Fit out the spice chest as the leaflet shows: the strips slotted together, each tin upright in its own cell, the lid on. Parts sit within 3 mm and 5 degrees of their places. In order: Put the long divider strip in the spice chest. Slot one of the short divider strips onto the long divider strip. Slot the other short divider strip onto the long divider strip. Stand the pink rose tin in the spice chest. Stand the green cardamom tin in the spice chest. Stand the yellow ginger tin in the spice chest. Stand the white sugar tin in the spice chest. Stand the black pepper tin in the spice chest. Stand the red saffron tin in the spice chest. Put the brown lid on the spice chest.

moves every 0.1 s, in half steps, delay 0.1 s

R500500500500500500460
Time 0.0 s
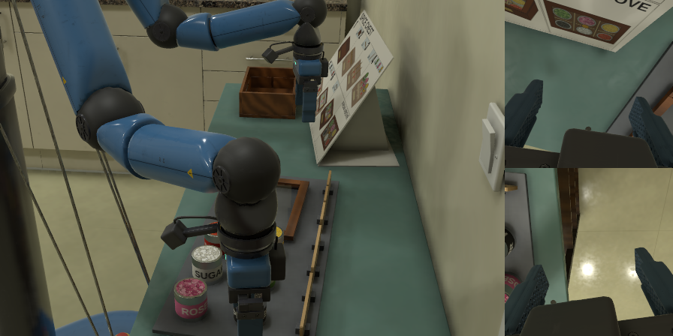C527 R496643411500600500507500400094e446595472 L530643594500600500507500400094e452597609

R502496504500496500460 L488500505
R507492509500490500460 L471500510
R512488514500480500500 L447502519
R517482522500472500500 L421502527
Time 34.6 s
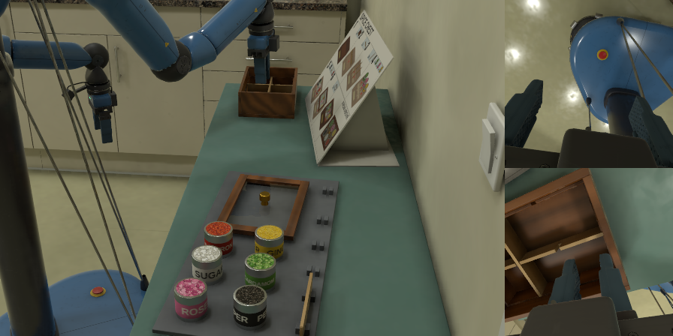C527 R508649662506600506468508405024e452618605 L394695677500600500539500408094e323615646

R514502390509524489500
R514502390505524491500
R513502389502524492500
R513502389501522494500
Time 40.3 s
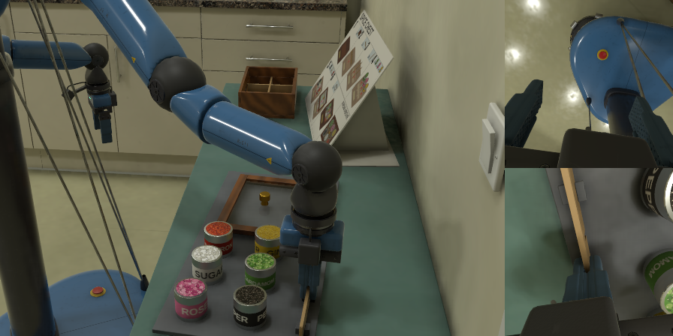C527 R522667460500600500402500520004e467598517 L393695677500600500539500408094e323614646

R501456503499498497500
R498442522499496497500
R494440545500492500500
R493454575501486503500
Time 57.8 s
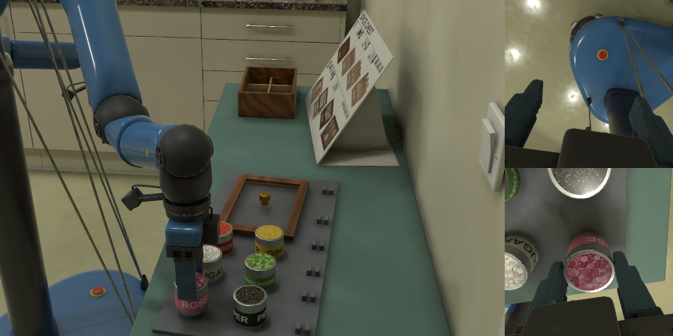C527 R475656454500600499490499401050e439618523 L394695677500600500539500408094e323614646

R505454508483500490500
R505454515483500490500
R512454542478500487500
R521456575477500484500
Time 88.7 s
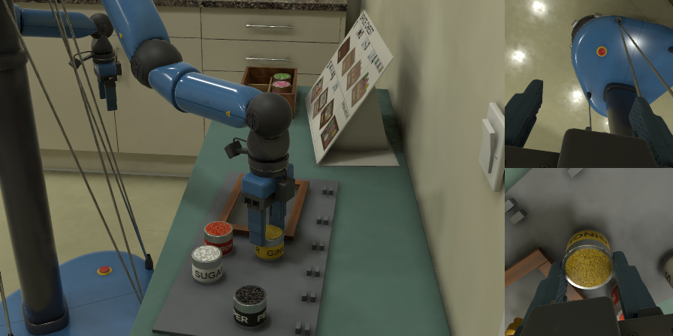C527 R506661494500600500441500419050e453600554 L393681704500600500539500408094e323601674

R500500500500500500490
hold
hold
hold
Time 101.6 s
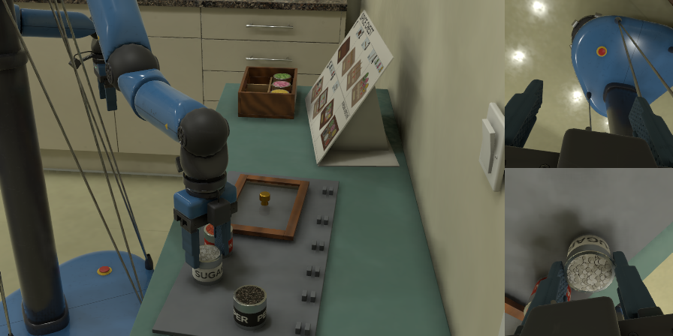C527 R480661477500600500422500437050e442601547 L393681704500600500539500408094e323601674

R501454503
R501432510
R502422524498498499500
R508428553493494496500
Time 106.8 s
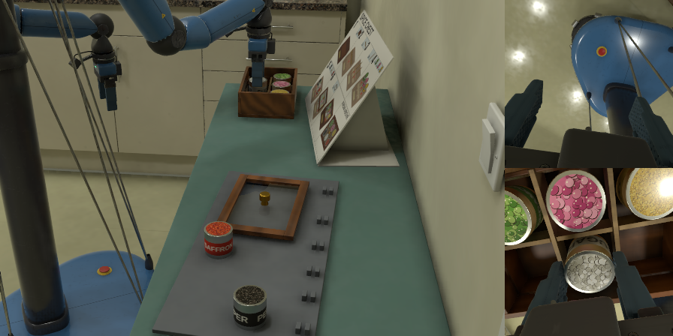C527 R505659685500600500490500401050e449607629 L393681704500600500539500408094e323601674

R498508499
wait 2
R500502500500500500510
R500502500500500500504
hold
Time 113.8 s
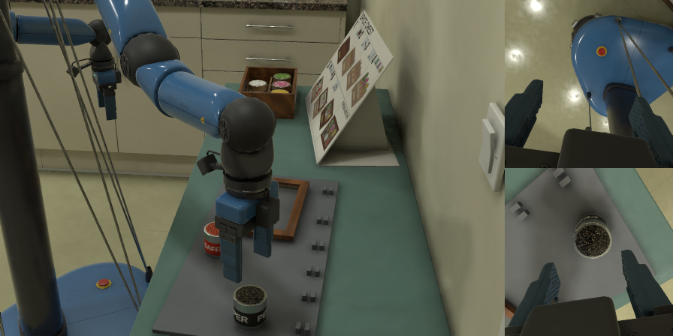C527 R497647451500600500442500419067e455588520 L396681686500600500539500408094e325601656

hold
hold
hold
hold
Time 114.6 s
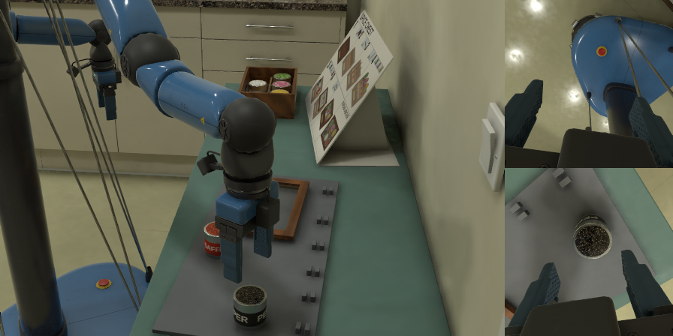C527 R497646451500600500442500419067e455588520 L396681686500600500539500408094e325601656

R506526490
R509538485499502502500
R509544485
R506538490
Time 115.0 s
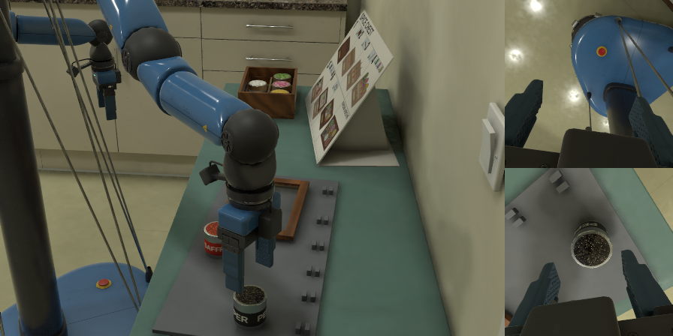C527 R498652450500600500441500419067e457584517 L396681687500600500539500408094e325601656

R502530497
R500524500
R500520500
R501510498
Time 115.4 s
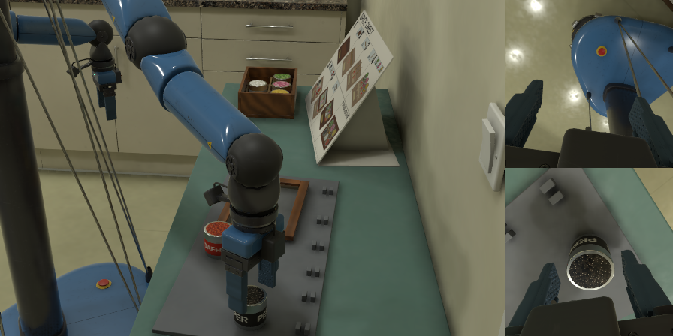C527 R499659448499600500441500419067e459579514 L396681687500600500539500408094e325601656

hold
R500502500
R499500502500500500460
R499498502500500500460
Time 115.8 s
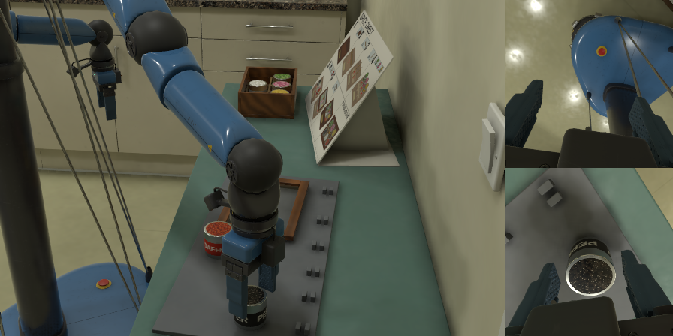C527 R499661448500600500441500419067e459577513 L396681687500600500539500408094e325601656

R499500502500500500460
R500500500
R500500500500500500460
R500500500500500500460
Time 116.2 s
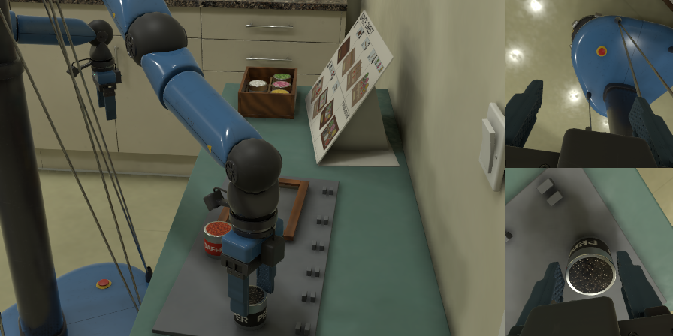C527 R499661448500600500441500419051e459577513 L396681687500600500539500408094e325601656

R500500500500500500490
R500500500500500500490
R500500500500500500490
hold
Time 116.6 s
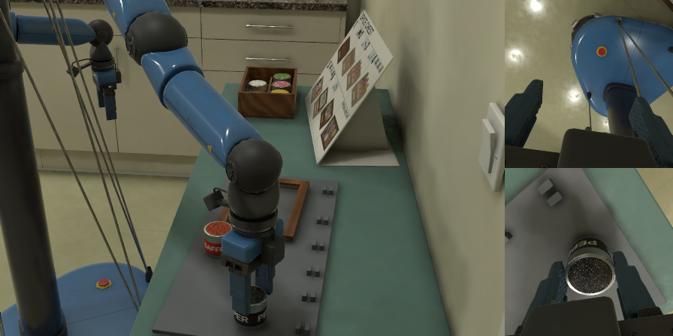C527 R499661448500600500441500419050e459577513 L396681687500600500539500408094e325601656

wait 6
R499500497
hold
hold
hold
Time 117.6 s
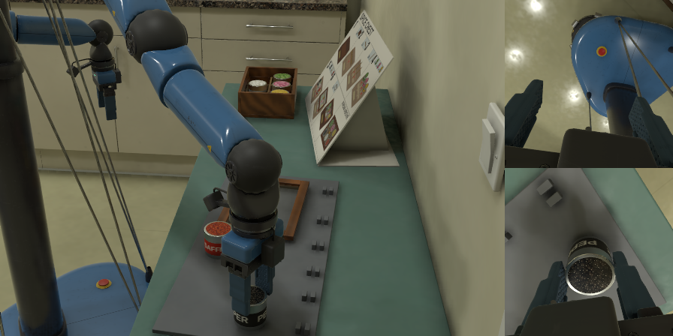C527 R499661448500600500441500419050e459576513 L396681687500600500539500408094e325601656

R501478498
R501458503
R499446518
R498442534
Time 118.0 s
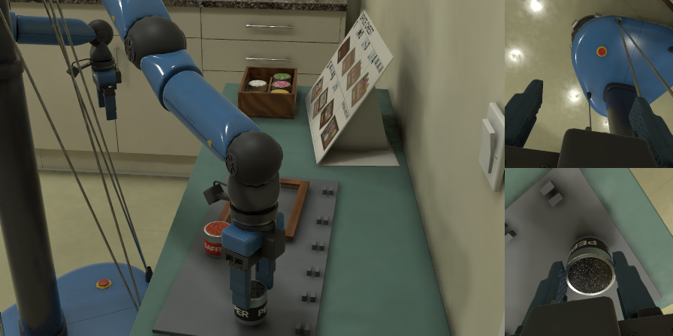C527 R499656448500600500441500419050e458580515 L396681686500600500539500408094e325601656

R497448556501502498500
R496462581
R495476599502502501500
R495484606502504501500
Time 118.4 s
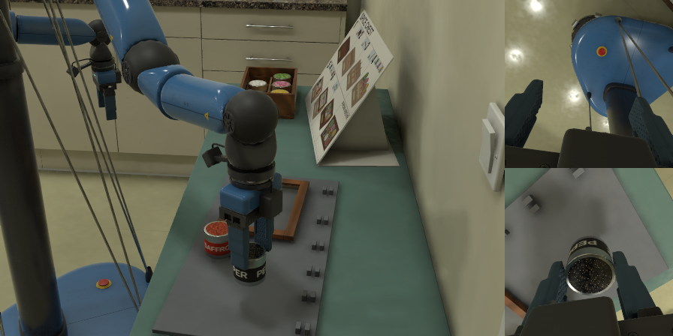C527 R498645460501600499440500420050e454594526 L396681687500600500539500408094e325601656

R497490607498504499500
R498492606492502493500
R499490604488502488500
R498488606488502486500
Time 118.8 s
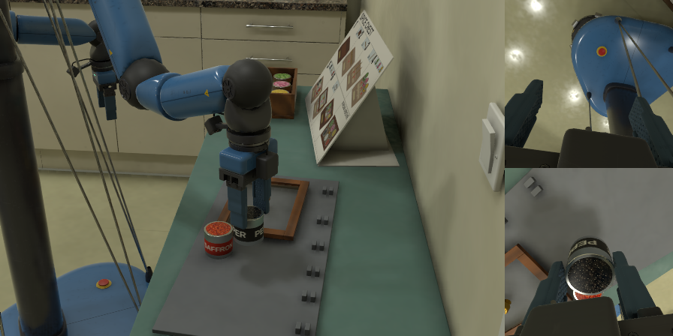C527 R498643482503600496439499421050e448608544 L396681687500600500539500408094e325601656

R499488607490502485500
R499490607494504487500
R499490607497504489500
R499490607500502488500
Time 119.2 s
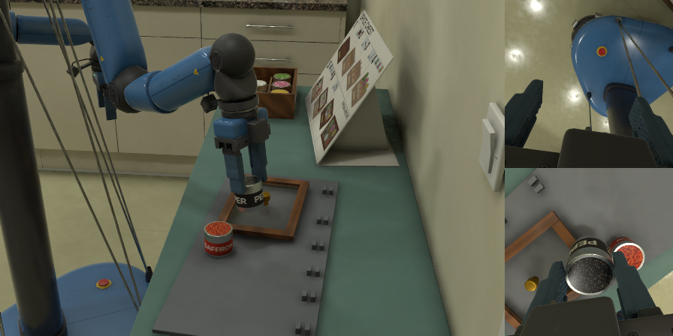C527 R498640506513598487437498423050e437616562 L396681687500600500539500408094e325601657

R499490607502502489500
R498492608503502490500
R500494609505502491500
R502496610507500492500
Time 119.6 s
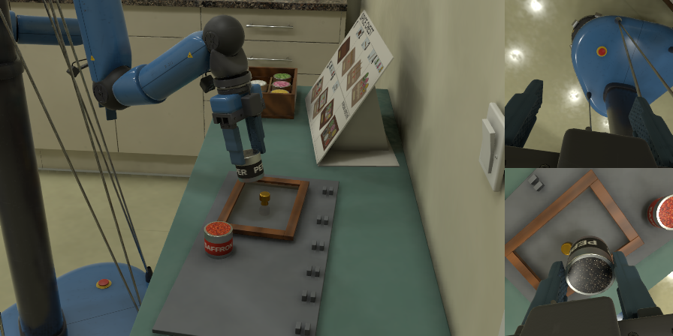C527 R498638529520597487435503424050e427620574 L396681687500600500539500408094e325601656

R505500610509500496500
R505504610511502497500
R505504610511502497500
R506504611512502500500
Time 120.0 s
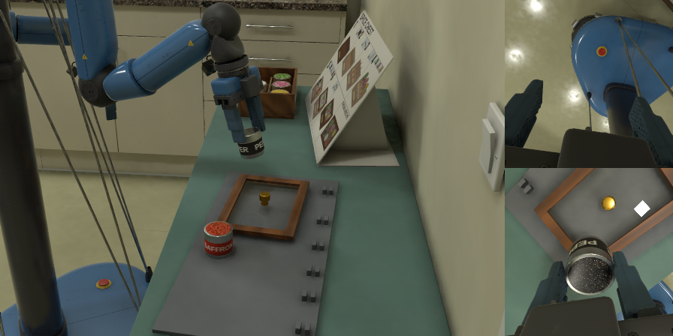C527 R498637553524597491434510425050e418620579 L396681687500600500539500408094e325601656

R506506611512502500500
R505506612512502500500
R505506612513500501500
R506506611512500503500
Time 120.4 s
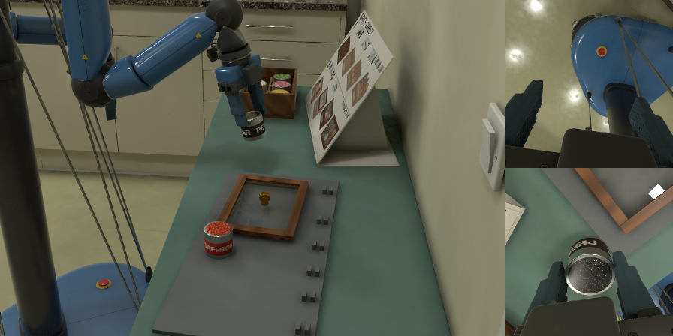C527 R500639577524597498433515427050e415620579 L396681687500600500539500408094e325601656

R505506610511502504500
R504506611510502503500
R505504612510502503500
R506504611509502505500
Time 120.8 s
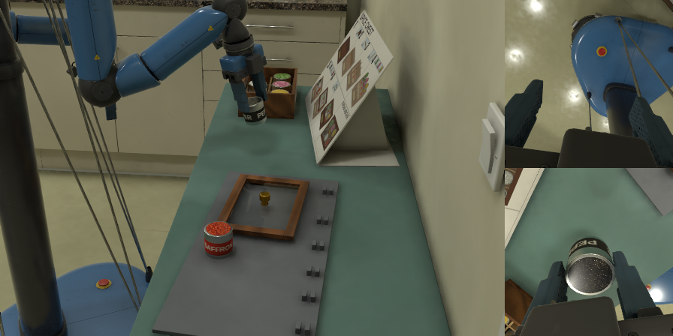C527 R501640604522597505432519430050e422620580 L396681687500600500539500408094e325601656

R506504611508502507500
R506502611506502506500
R506500611506502506500
R505498610505502508500
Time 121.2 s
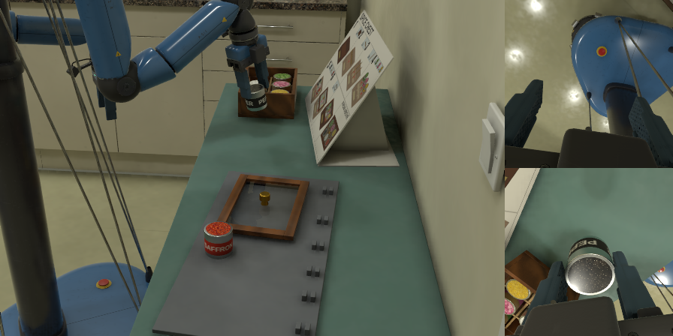C527 R503641627518598509429519432050e432619587 L396681687500600500539500408094e325601656

R505498610503504507500
R506498611500504507500
R507496609499502509500
R506496608497502510500
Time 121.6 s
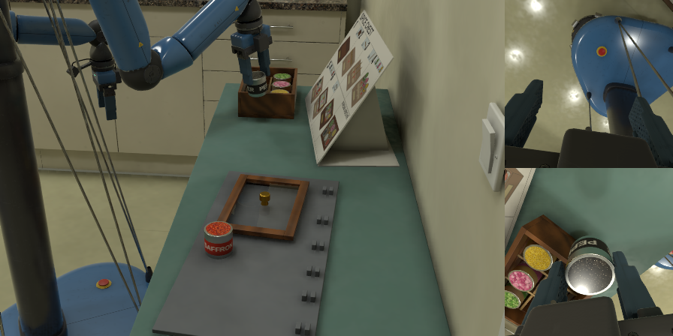C527 R504641648513599510427516434050e440616596 L396681687500600500539500408094e325601656

R504496607493504512500
R504496607489504514500
R504496607490502513500
R506496608493502508500
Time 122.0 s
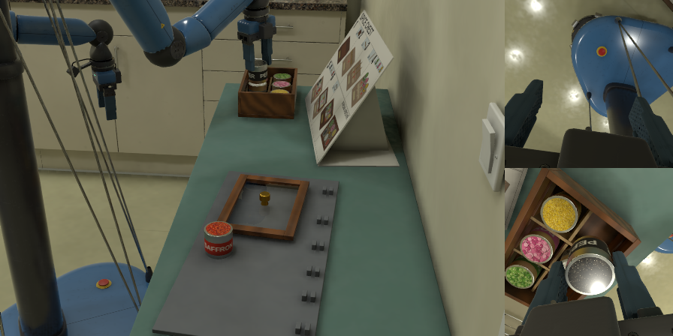C527 R505640671504600503424505435050e451607614 L396681687500600500539500408094e325601656

R506496604496504502500
R506500599500504500500
R505506577
R504512549
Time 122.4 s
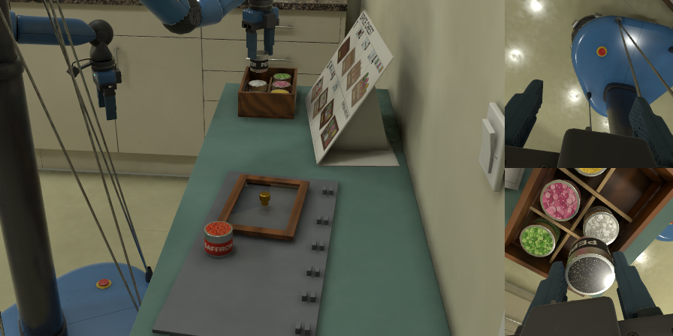C527 R507640693500600499423499437050e458592631 L396681687500600500539500408094e325601656

R502512524
hold
hold
hold
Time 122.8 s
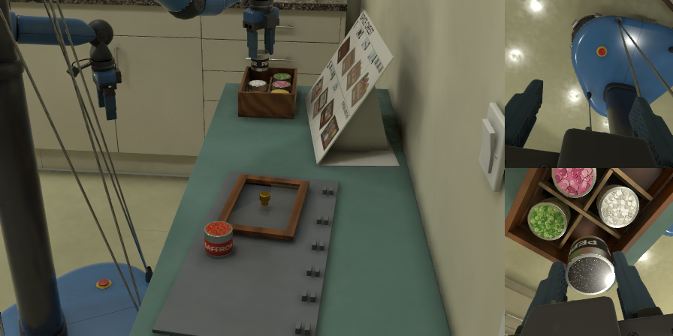C527 R507642700500600500422500437050e460587636 L396681687500600500539500408094e325601656

hold
R499518502500502500500
R499538502
R500550500
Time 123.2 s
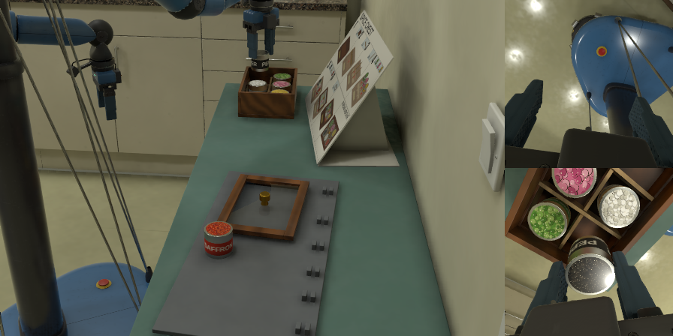C527 R507645700500600500422500437050e460587636 L396681687500600500539500408094e325601656

R500552500
R500550500
R500542500
R498530499
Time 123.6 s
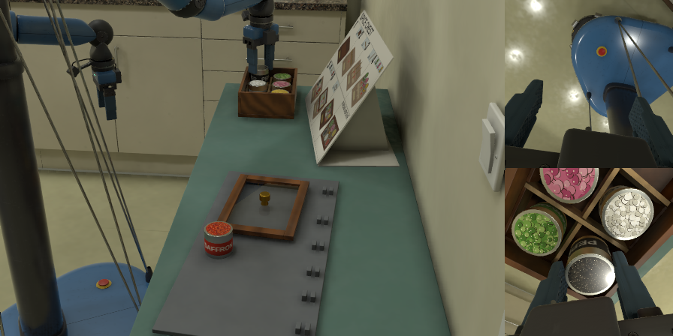C527 R507655700500600500422500437050e460586636 L396681687500600500539500408094e325601656

R498520499
R500510500
hold
hold
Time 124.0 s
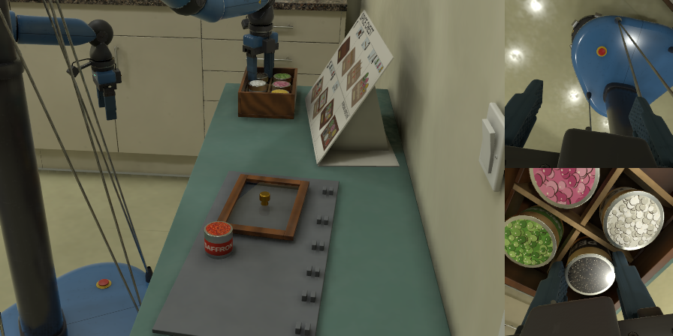C527 R507660700500600500422500437050e461585637 L396681687500600500539500408094e325601656

hold
R500502500500500500510
R500502500500500500505
hold
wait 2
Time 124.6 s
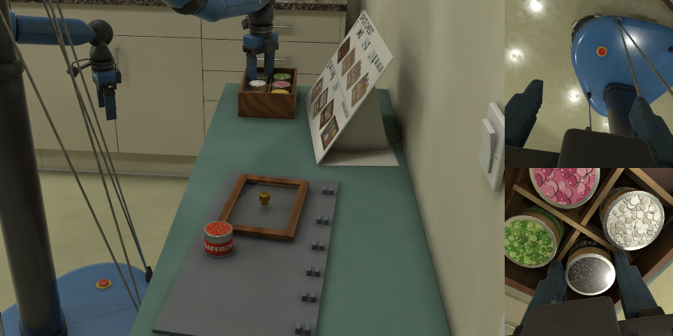C527 R507660700500600500422500437059e461585637 L396681687500600500539500408094e325601656

hold
hold
hold
hold
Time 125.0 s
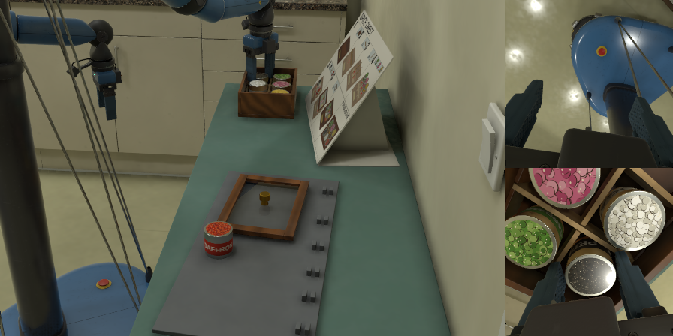C527 R507660700500600500422500437055e461585637 L396681687500600500539500408094e325601656

hold
R500494500
R500482500
R500468500
R500458500
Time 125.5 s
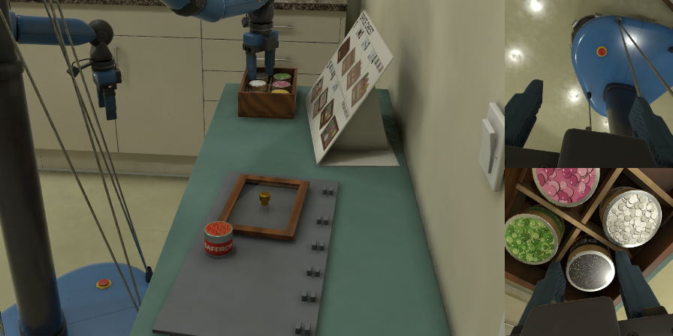C527 R507658700500600500422500437055e461586637 L396681687500600500539500408094e325601656

R497458482499500502500
R494462448499498502500
R492474419500498500513
R489488401500496500500
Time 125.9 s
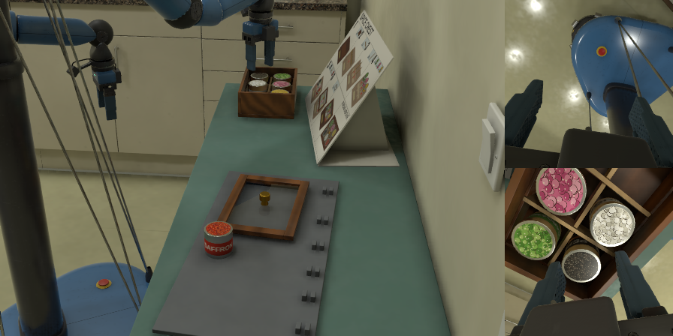C527 R506649693500600500422500437055e458592632 L396682687500600500539500408094e325601656

R488496391499496502500
R489498389499496502500
R489500389501496498500
R490502392503496495500
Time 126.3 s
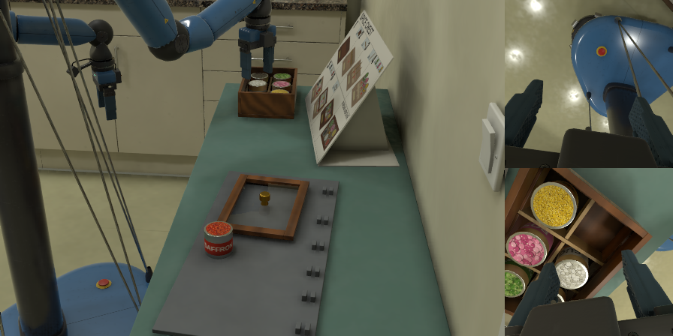C527 R504648670500600501424501435068e451606615 L396681687500600500539500408094e325601656

R490502392505496491500
R493500391505496491500
R491500390505496491500
R490500392502496492500
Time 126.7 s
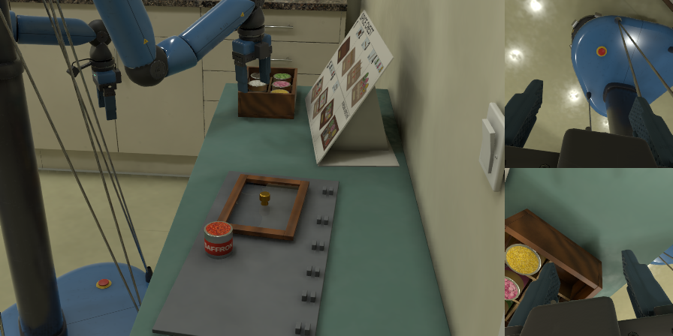C527 R501647646506600506427508433068e441615598 L396681687500600500539500408094e325601656

R492500393500496493500
R493500391499496495500
R491500390496496495500
R489500389496496495500
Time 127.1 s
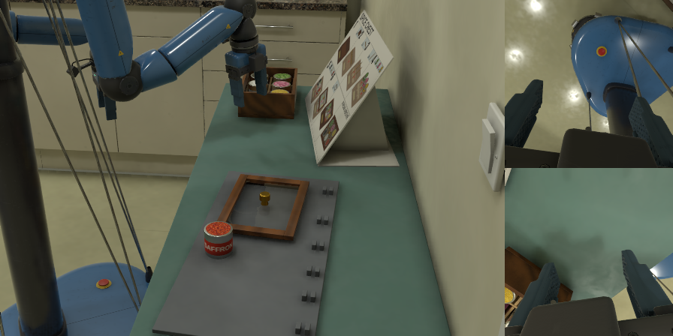C527 R499647623511599507429513430068e429619585 L396681687500600500539500408094e325601656

R490500387495496497500
R490500387492496498500
R492500388492496498500
R491500390492498498500
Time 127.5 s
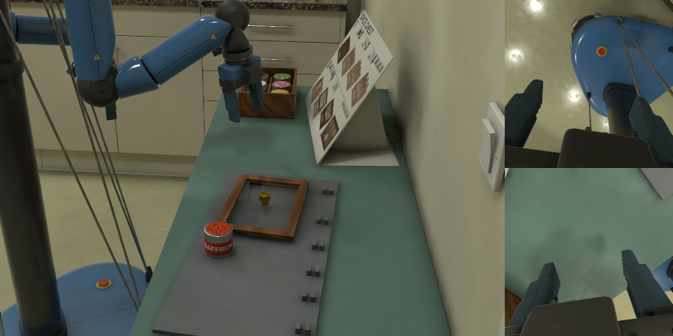C527 R496647598513599504432512428068e418620579 L396681687500600500539500408094e325601656

R489500389491498499500
R490500387491496499500
R490502387491496499500
R490500387490496501500
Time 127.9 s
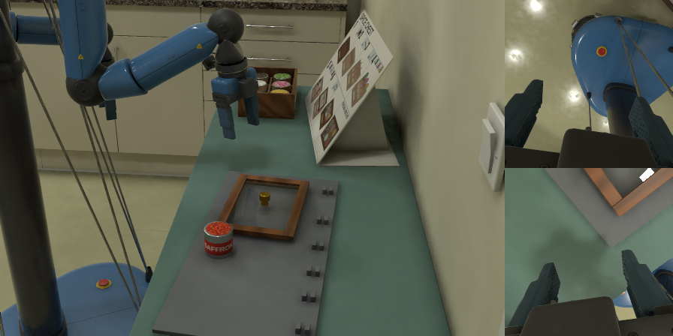C527 R494647574514599500434509426068e412620579 L396681687500600500539500408094e325601656

R490498387492496502500
R490500387492498502500
R490500387492498502500
R489500389492496502500
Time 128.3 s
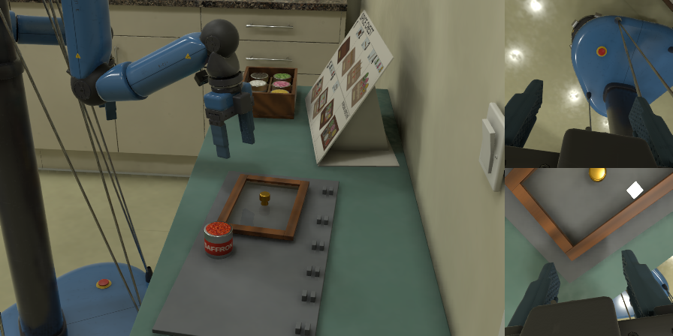C527 R491647550513599495436505424068e415620580 L396681687500600500539500408094e325601656

R489500389492496502500
R489500386493496503500
R489498386495496504500
R489498389495498504500
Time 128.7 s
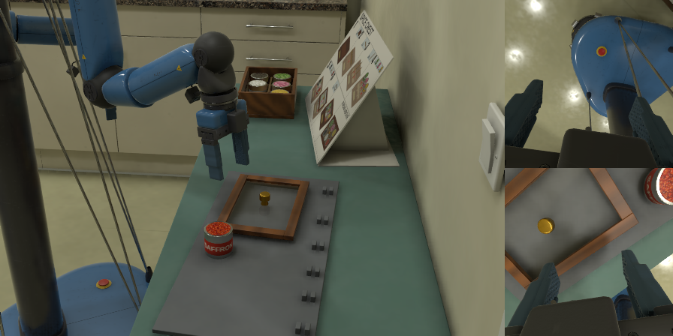C527 R488646526512599492438501421068e422620577 L396681687500600500539500408094e325601656

R490500392497498505500
R490500396497496505500
R490498415499496506500
R493498442
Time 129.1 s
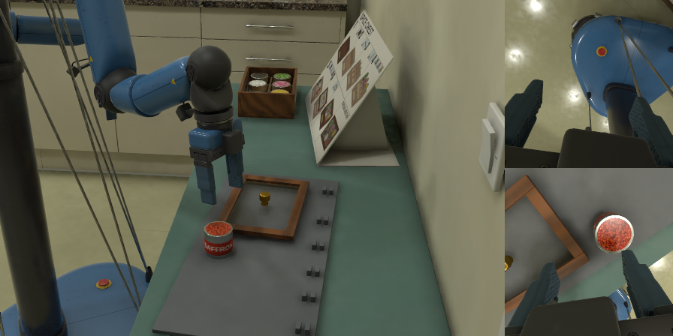C527 R485646504508599491440498420068e431618566 L396681687500600500539500408094e325601656

R496500467
R499500486
hold
hold
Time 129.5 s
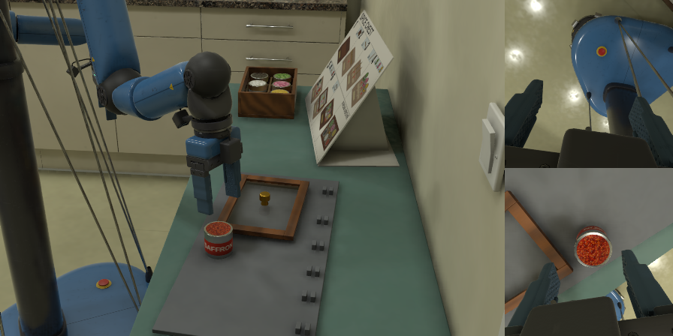C527 R485646497507599491441497420068e434617560 L396681687500600500539500408094e325601656

hold
R499512497504500505500
R501526494509500508500
R501538491511500509500
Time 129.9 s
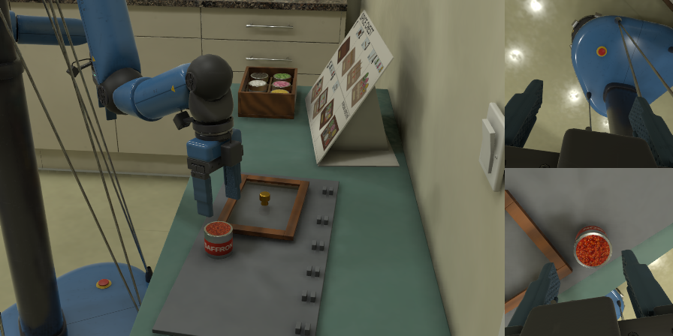C527 R485648497505600493441497420068e434617560 L396681687500600500539500408094e325601656

R501546491511500509500
R501540494508500507500
R502530497
R500524500
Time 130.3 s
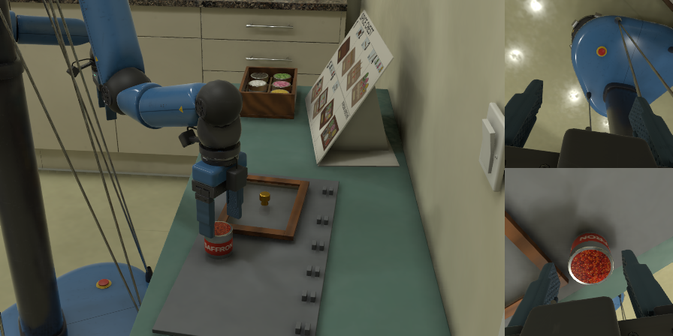C527 R485657495499600500441500419068e437615556 L396681686500600500539500408094e325601656

R499520502
R499512502
hold
hold
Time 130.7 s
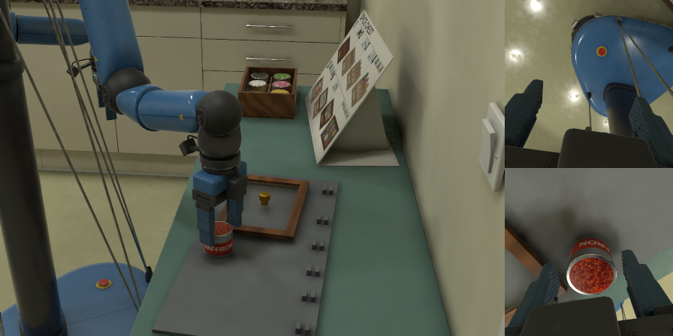C527 R485661495499600500441500419068e436616557 L396681687500600500539500408094e325601656

R501500498500500500460
R500500500500500500460
R500498500500500500460
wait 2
R500500500500500500460
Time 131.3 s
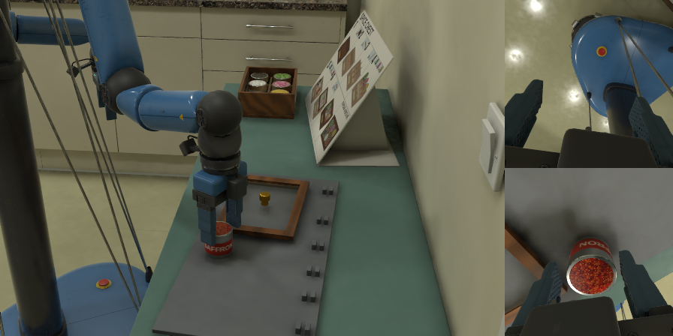C527 R485661495499600500441500419055e436615557 L396681687500600500539500408094e325601656

R500500500500500500490
R500500500500500500490
R500500500500500500490
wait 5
R500478500
R501456503498498496500
R504442521491494492500
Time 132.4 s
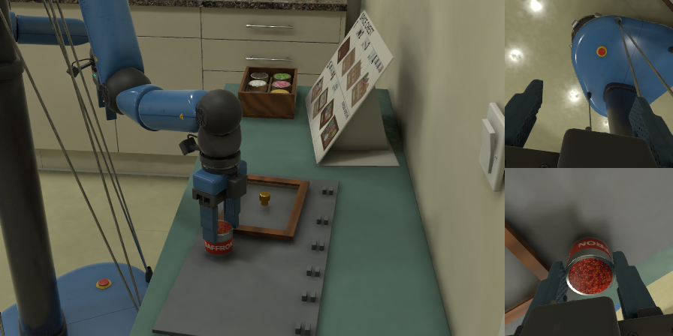C527 R485659495499600500441500419050e436615557 L396681687500600500539500408094e325601656

R507438544487490487500
R509452571487484487500
R511472595490480489500
R513486608494476494500
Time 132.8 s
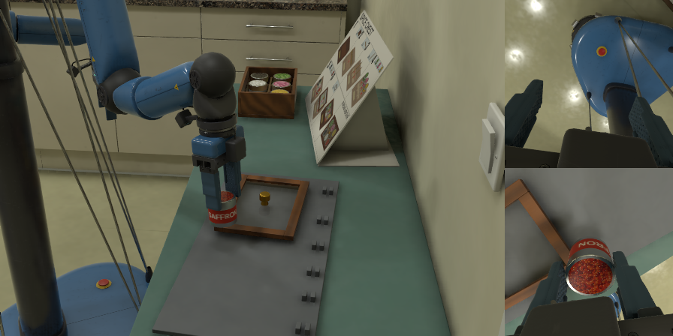C527 R487647504508599491447497415050e432618564 L396681686500600500539500408094e325601656

R513494608498476496500
R513498608500476496500
R512498609502476497500
R511496611502476497500
